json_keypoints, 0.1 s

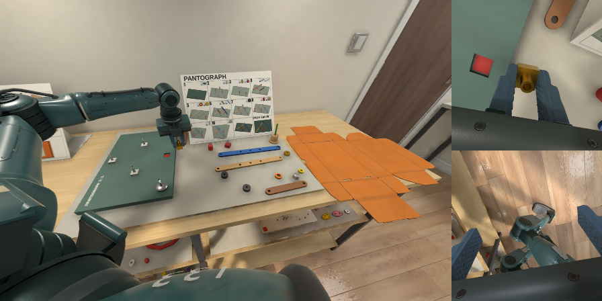R 247 -431 112, 0 0 -100, -84 -55 0, 110. L 487 408 64, 13 12 -98, 70 -71 0, 23. Base. Camera 108 35 427, 72 31 -63, 40 -92 0
{"right": {"points": [247.3, -430.9, 232.0, 301.8, -394.9, 112.1, 193.1, -466.2, 111.8]}, "left": {"points": [471.3, 394.1, 182.4, 501.6, 393.2, 64.4, 471.4, 423.6, 64.2]}, "base": [0.0, 0.0, 0.000]}

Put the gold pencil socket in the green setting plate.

{"right": {"points": [247.3, -431.0, 232.1, 301.8, -395.1, 112.3, 193.1, -466.3, 112.0]}, "left": {"points": [478.0, 448.0, 182.4, 504.4, 450.5, 64.2, 482.4, 474.8, 64.3]}, "base": [0.0, 0.1, 0.000]}
